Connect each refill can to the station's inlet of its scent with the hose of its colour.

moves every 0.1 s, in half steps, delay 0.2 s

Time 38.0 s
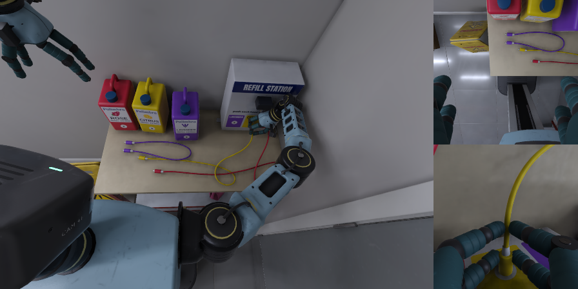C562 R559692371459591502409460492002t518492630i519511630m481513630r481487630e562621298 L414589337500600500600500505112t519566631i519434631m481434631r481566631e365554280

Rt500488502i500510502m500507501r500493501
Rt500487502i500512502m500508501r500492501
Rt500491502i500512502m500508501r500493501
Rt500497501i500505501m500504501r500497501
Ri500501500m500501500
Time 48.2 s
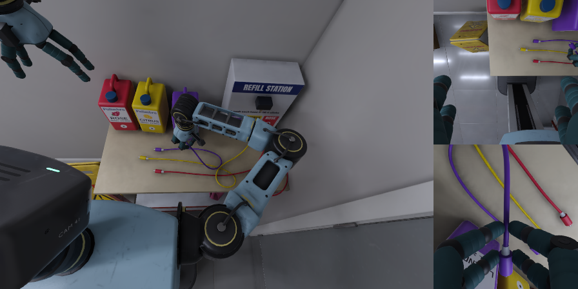C562 R489675342498600502427500432002t518492630i519510630m481513630r481487630e557614304 L413589337500600500600500505112t519566631i519434631m481434631r481566631e365554280

R616504537500546500500e543492448
R615510541500546498500e533492457
R613516542500546498500
R613528542502546498500
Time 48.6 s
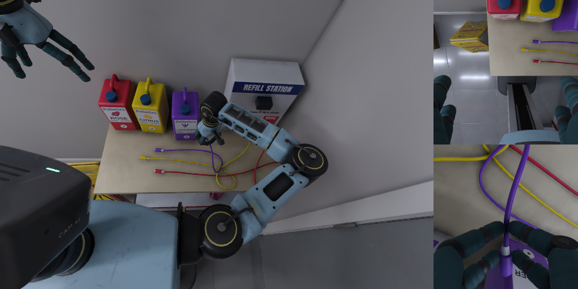C562 R510676348498600502411499455002t518492630i519510630m481513630r481487630e566613294 L414589337500600500600500505112t519566631i519434631m481434631r481566631e365554280

R611540542502544498500
R601550542502540498500
R587556540500534498500
R559554536500526498500
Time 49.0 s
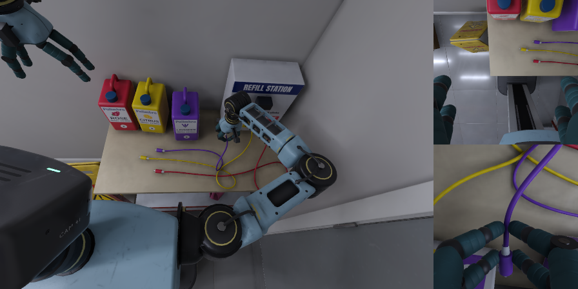C562 R530682356499600502402499481002t518492630i519510630m481513630r481487630e569614290 L414589337500600500600500505112t519566631i519434631m481434631r481566631e365554280

R536548528502516498500
R514530516
R503514507
hold
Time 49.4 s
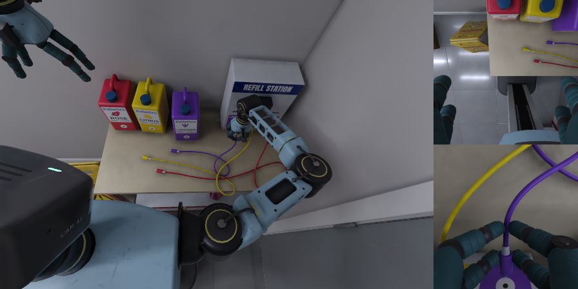C562 R539691362500600502400500494002t518492630i519510630m481513630r481487630e567617291 L414589337500600500600500505112t519566631i519434631m481434631r481566631e365554280

hold
hold
R498498500500500500500
hold
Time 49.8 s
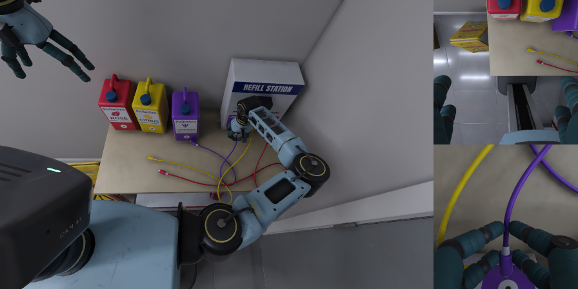C562 R539692362500600503400500493002t518491630i519510630m481513630r481487630e567617292 L414589337500600500600500505112t519566631i519434631m481434631r481566631e365554280

R498498502
R494498509500502500500
R492498515
R493500519500504500500
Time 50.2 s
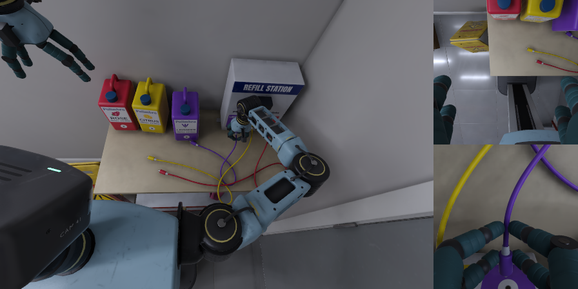C562 R539692363500600503400500494002t518491630i519510630m481513630r481487630e567617292 L414589337500600500600500505112t519566631i519434631m481434631r481566631e365554280

R493500519
R495498519
R497496520
R497496520
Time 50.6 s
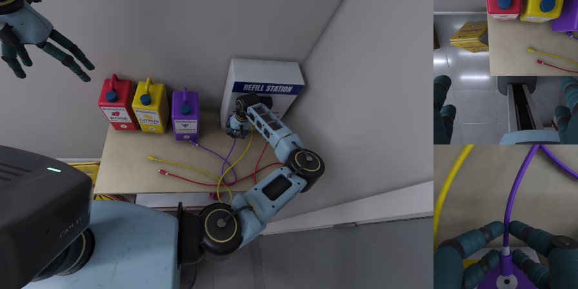C562 R537692366500600503400500495002t518491630i519510630m481513630r481487630e565618296 L414589337500600500600500505112t519566631i519434631m481434631r481566631e365554280

R497496518
R497496518
R499498522
R498498524
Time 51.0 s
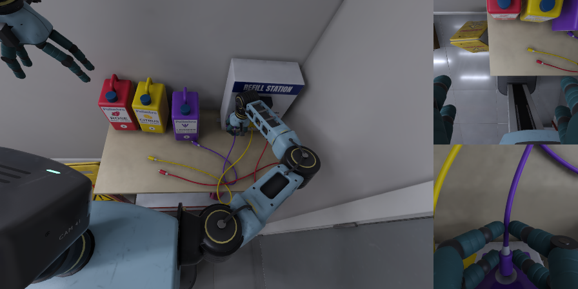C562 R537692369500600502400500496002t518491630i519510630m481513630r481487630e563618298 L414589336500600500600500505112t519566631i519434631m481434631r481566631e365554280

R498498524
hold
hold
hold
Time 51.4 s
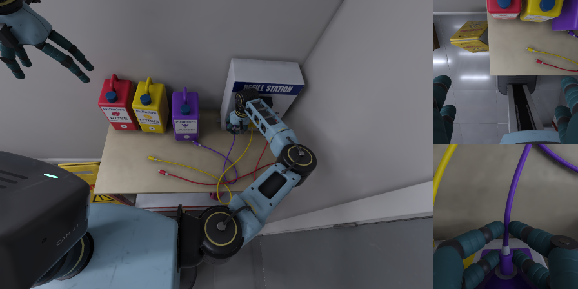C562 R537692370500600502400500496002t518491630i519510630m481513630r481487630e561618300 L414589336500600500600500505112t519566631i519434631m481434631r481566631e365554281

hold
hold
R499498508
R498498502
R498498498
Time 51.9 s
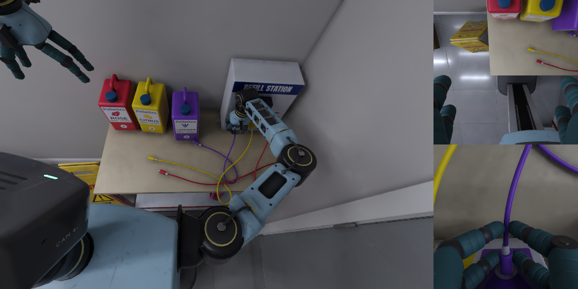C562 R537692370500600502400500495002t518491630i519510630m481513630r481487630e561618300 L414589336500600500600500505112t519566631i519434631m481434631r481566631e365554281

R499498494
hold
hold
hold
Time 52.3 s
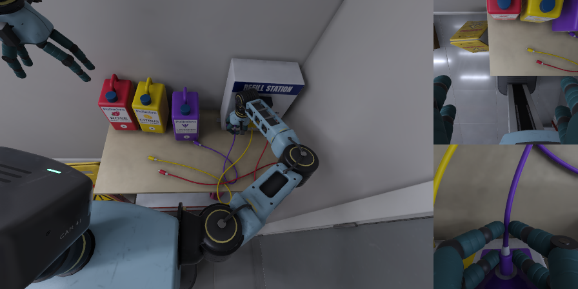C562 R537692370500600503400500495002t518491630i519510630m481513630r481487630e562618298 L414590337500600500600500505112t519566631i519434631m481434631r481566631e365554281

Ri500467477r500537476
Rt500515491i500475485m500472484r500528484
Rt500500498i500494496m500491496r500509496
Rt500490501i500509501m500506500r500495500
Rt500488502i500512502m500508501r500493501
Rt500488502i500513502m500508501r500493501
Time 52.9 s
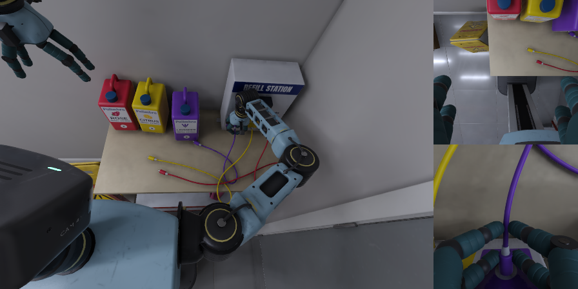C562 R537692370500600503400500495004t518490629i519510629m481513630r481486630e563618298 L414589337500600500600500505112t519566631i519434631m481434631r481566631e365554280

Rt500495501i500507501
Ri500502500m500502500r500498500
R498496498t500499500i500501500m500501500r500498500
R498476489500498500500t500499500m500501500r500499500
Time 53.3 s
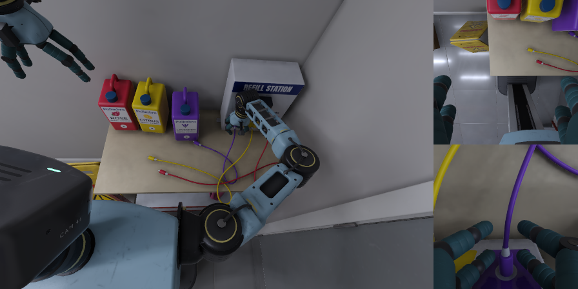C562 R537692370500600503400500496027t518478631i519521631m481521631r481479631e563618298 L414589337500600500600500505112t519566631i519434631m481434631r481566631e365554280

R495456481500494500500
R482454473500484500500
R464464470498470500500
R452480470498462500500e502488498
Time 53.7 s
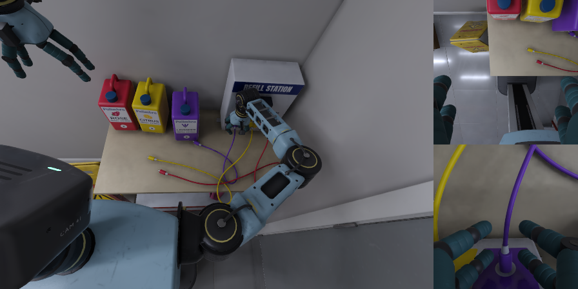C562 R537687368500600503400500493028t518478631i519522631m481522631r481478631e565616296 L414589337500600500600500505112t519566631i519434631m481434631r481566631e365554280

R446490473498458500500
R445496475498458500500
R445498477498458500500
R445498479498458500500
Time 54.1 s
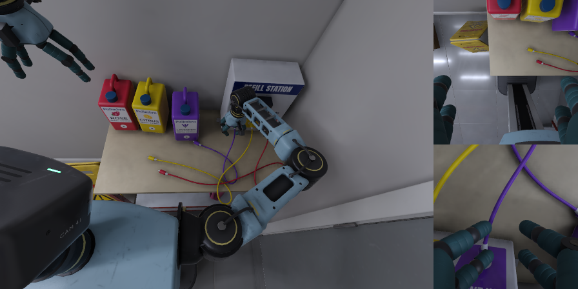C562 R529684363500600502404500471028t518478631i519522631m481522631r481478631e565615296 L414589337500600500600500505112t519566631i519434631m481434631r481566631e365554280

R445498479500458500500
R445498479500458500500
R443500479500458500500
R445502477498458500500
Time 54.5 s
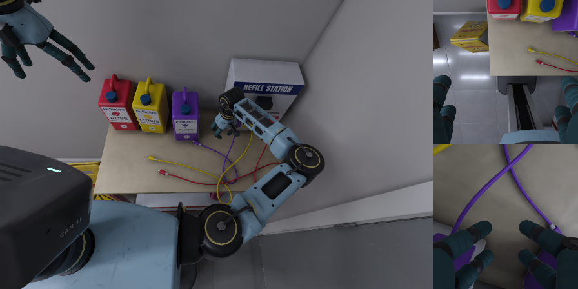C562 R519684360500600501415500447028t518478631i519522631m481522631r481478631e563615298 L414589337500600500600500505112t519566631i519434631m481434631r481566631e365554280

R445506477498458500500
R445512477498458500500
R445520479500458500500
R452528482500464500500
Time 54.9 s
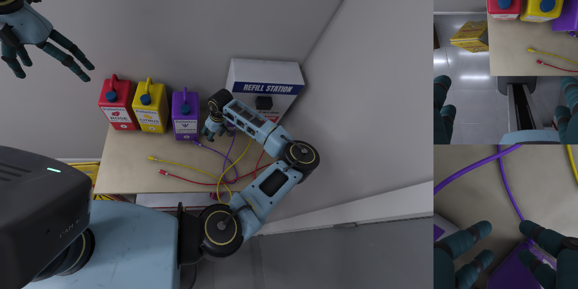C562 R510685356500600500431500427028t518478631i519522631m481522631r481478631e560616301 L414589337500600500600500505112t519566631i519434631m481434631r481566631e365554280

R461532488500472500500
R477522492500484500500
R488510496
hold
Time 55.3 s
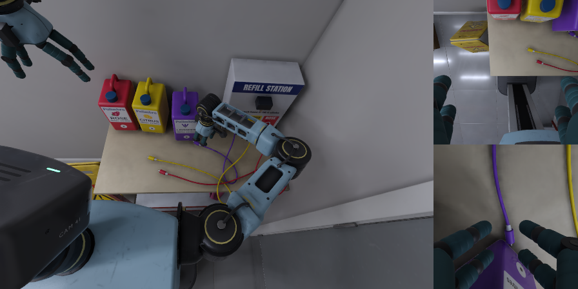C562 R502690354500600500448500414028t518478631i519522631m481522631r481478631e557618304 L413589337500600500600500505112t519566631i519434631m481434631r481566631e365554280

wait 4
R498498498
hold
hold
R496522497500508500500
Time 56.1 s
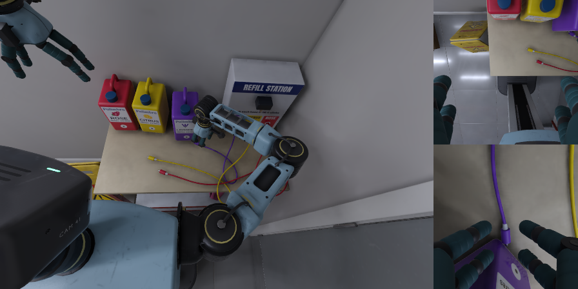C562 R501690354500600500449500414028t518478631i519522631m481522631r481478631e557618304 L414589337500600500600500505112t519566631i519434631m481434631r481566631e365554280

R494544497500516500500
R494564497500520500500
R496568497500518500500e485524508
R498564498502512500500e485520508
R498552498
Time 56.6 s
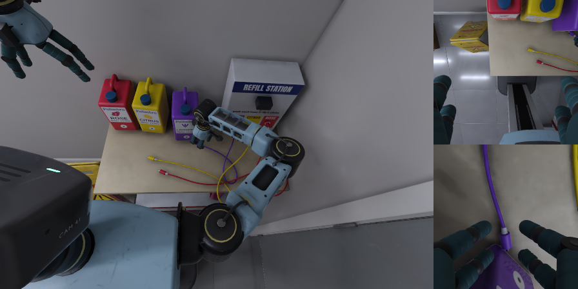C562 R500698353500600500442500418028t518478631i519522631m481522631r481478631e555622305 L414589337500600500600500505112t519566631i519434631m481434631r481566631e365554280

R498540498
R499530496
R498518498500500500500
hold
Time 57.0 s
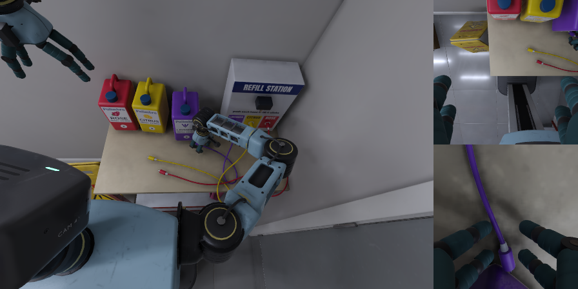C562 R500708353500600500439500421028t518478631i519522631m481522631r481478631e553625306 L414589337500600500600500505112t519566631i519434631m481434631r481566631e365553280

Rt500505500i500496500m500495500r500505500
hold
hold
Rt500505500i500496500m500495500r500505500
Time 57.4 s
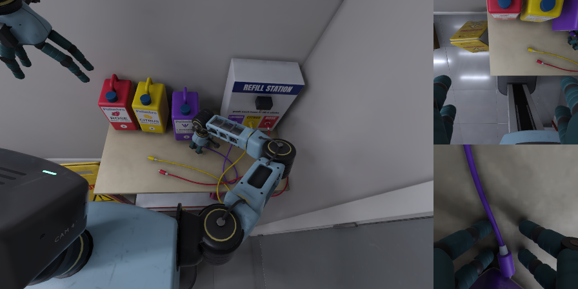C562 R500708353500600501439500421026t518479631i519521631m481521631r481479631e553625306 L413589337500600500600500505112t519566631i519434631m481434631r481566631e365553281

Rt500505500i500496500r500505500
Rt500505500i500496500m500495500r500505500
Rt500505500i500496500m500500501r500505500
Rt500505500i500496500r500505500
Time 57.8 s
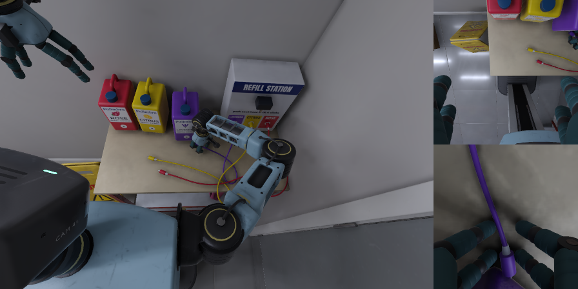C562 R500708354500600501439501421018t519483631i519517631m481517631r481484631e553625306 L413589337500600500600500505112t519566631i519434631m481434631r481566631e365553281

Rt500505500i500496500r500505500
Rt500505500i500496501r500501500
Rt500508497i500490496m500487496r500512495
Rt500521489i500471483m500467482r500532481
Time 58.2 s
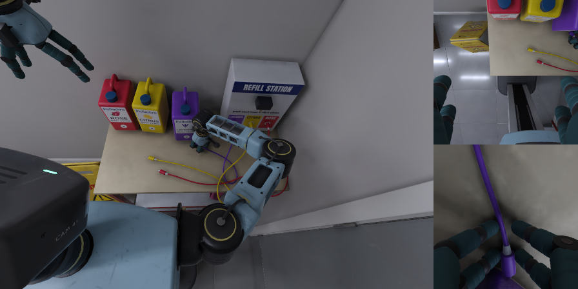C562 R500708354500600501439501421010t519486631i519512631m481517631r481487632e553625306 L413589337500600500600500505112t519566631i519434631m481434631r481566631e365553281

Rt500530480i500460467m500454466r500544465
Rt500525485i500466475m500460474r500539473
Rt500524486i500467476r500537474
Rt500524485i500467475m500460474r500538473
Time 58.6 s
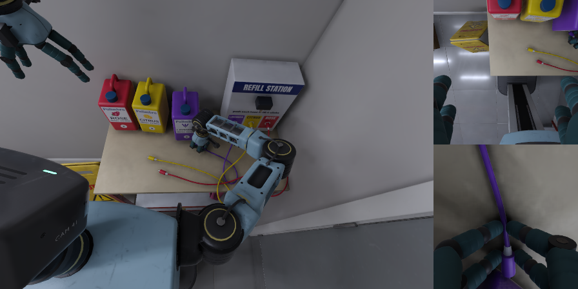C562 R499708353499600501439500421001t519490630i519508629m481516630r481490630e553625306 L413589337500600500600500505112t519566631i519434631m481434631r481566631e365553281

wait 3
Ri500466475m500459473r500538472
Rt500525485
hold
R503502496
R503488494
R504468490m500460473
R500448486t500524485i500467475
R501438482m500460474r500538473
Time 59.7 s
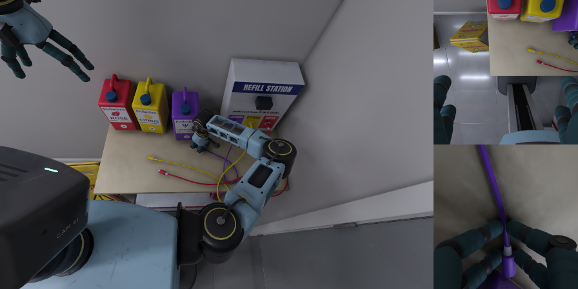C562 R500706353500600500439500421001t519490630i519508629m481515631r481489630e554624305 L413590337500600500600500505112t519566631i519434631m481434631r481566631e365553280

R499440480
R501454484
hold
Ri500467476
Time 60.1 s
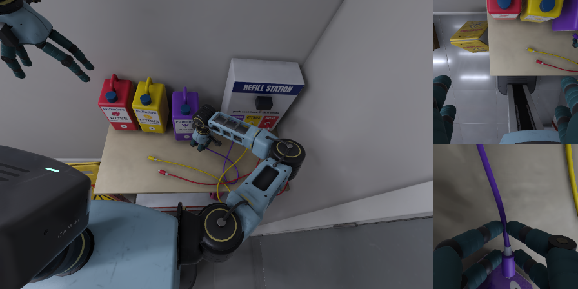C562 R500696350500600501439500421001t519490630i519508629m481515631r481489631e557620303 L414589337500600500600500505112t519566631i519434631m481434631r481566631e365553280

hold
Rt500524486m500461474r500537473
hold
R497492495500506500500 L508506503500498498500t500488500i500512500m500512500r500488500
R493480491500516500500r500537474 L524518516501496492500
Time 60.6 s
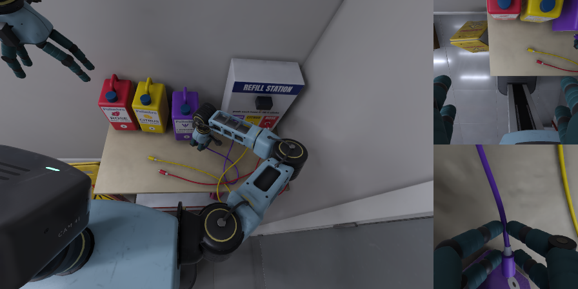C562 R500695350500600500439500421002t519490630i519508629m481515631r481489630e558620303 L414589337500600500600500505112t519566631i519434631m481434631r481566631e365553280

R488470484500526500500i500468476m500461475 L546534532502494486500t500489500i500511500m500511500r500489500
R483470479500536500500 L565548547503492480500t500489499i500510499m500510499r500490499
R477476476500542500500 L578558557502492476500t500489500i500511500m500511500r500489500
R473482478500544500500t500523486 L584564560502490474500t500489500i500511500m500511500r500489500
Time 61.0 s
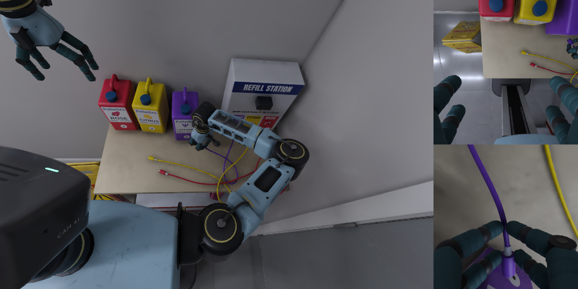C562 R498691348500600500429500430002t519490630i519508629m481515631r481489631e558619303 L421594342507600501599493508089t519552631i519447631m481447631r481553631e368555285

R469494479500544500500 L585564562504490474500t500488500i500512500m500512500r500488500e537528550
R467506481500544500500e486502514 L586564560506488475500t500488500i500511500m500511500r500489500e539528549
R469516481500544500500 L586564560506488473500t500489500i500511500m500511500r500489500e539532549
R468522485500544500500t500524486i500467476m500461474 L588564560506490473500t500495500i500510500m500510500r500490500
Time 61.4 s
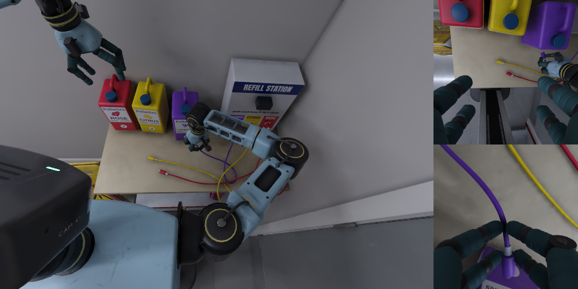C562 R493690344500600501412500452002t519490630i519508629m481515631r481489631e557619304 L436606353521598502597479514061t519537631i519460631m481460631r481540631e374560294

R470526487500544500500r500537473 L587564562506490473500t500496500i500505500m500505500r500495500
R469530489500544502500 L587564562508488473500t500498500i500502500m500502500r500498500
R473530494500540502500 L585564562509488471500t500492498i500509498m500509498r500491498
R476532498500534500500 L586564560511488471500t500499500i500501500m500501500r500499500
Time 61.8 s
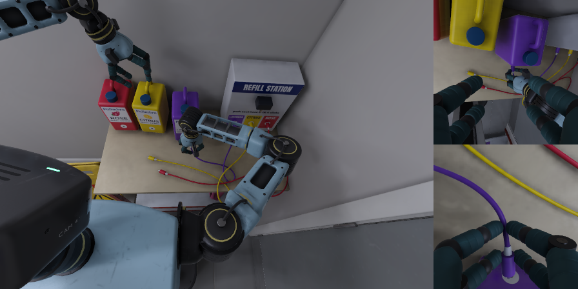C562 R488695342500600501403500477002t519490630i519508629m481515631r481489630e554622306 L452617365536593507591464520046t519531631i519468631m481468631r481532631e382567303

R484524501500524500500r500537474 L584564560511488471500t500501500i500501500m500501500r500499500
R490514500m500461475 L583566562511488471500
L580564559510488473500
R498500498 L574562556510488475500
